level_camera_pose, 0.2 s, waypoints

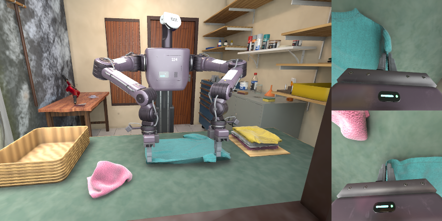R -72 416 680, 2 99 -14, -14 14 98, 4. L 240 395 694, 2 99 -14, 14 -14 -98, 6. Base. Camera 453, 0 27 96, 100 0 0
R482604420502599486486514598004 L560599423502599486514486402006 B500500500

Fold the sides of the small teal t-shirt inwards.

R482602422503598481486519597006 L560596427503598481514480403007
